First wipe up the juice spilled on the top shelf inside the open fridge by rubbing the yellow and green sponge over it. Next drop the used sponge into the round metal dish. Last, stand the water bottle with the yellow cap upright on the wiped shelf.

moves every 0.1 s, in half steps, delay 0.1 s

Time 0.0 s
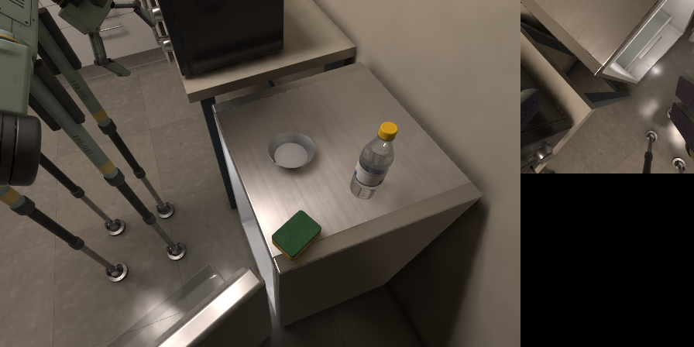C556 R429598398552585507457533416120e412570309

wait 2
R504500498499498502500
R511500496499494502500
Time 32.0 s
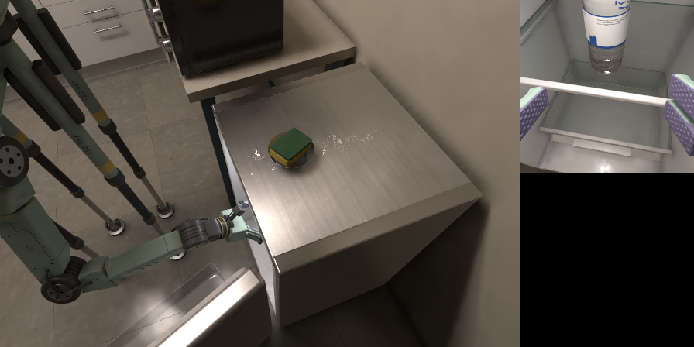C556 R490723356575550543550500413110e358704305

R500500500
hold
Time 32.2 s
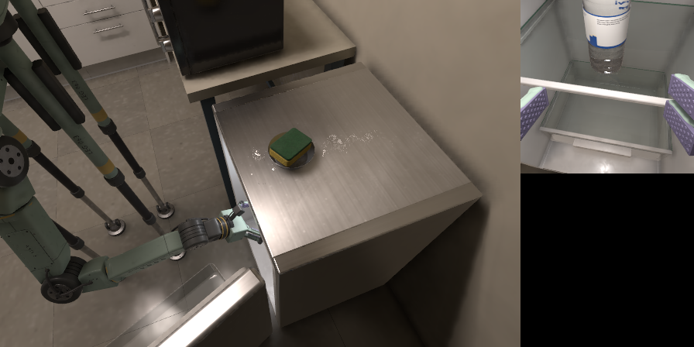C556 R490723356575550543550500413110e358704305

hold
hold
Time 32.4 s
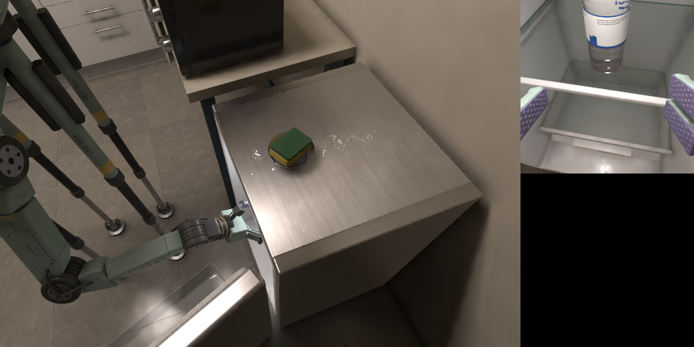C556 R490723356575550543550500413110e358704304

hold
hold
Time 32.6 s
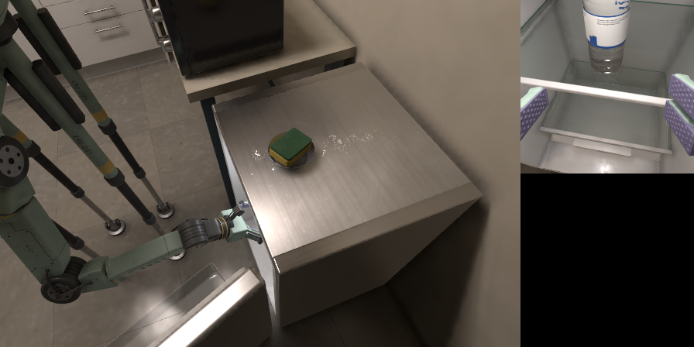C556 R490723356575550543550500413110e358704304

hold
hold
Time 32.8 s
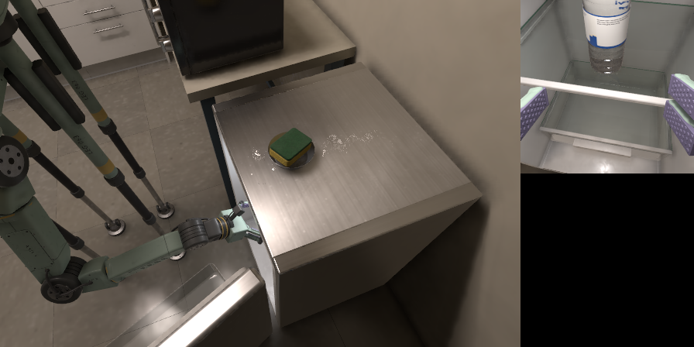C556 R490723356575550543550500413110e358704304

hold
hold
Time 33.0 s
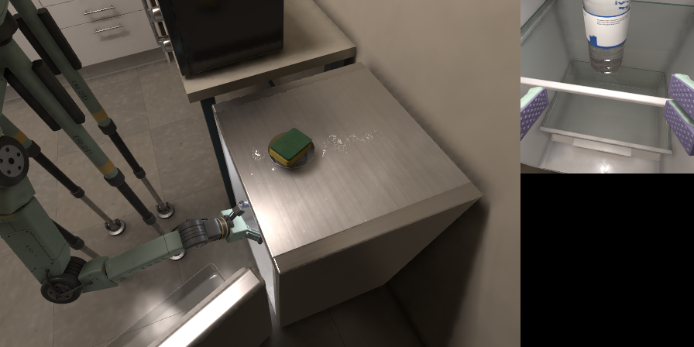C556 R490723356575550543550500413110e358704304

done
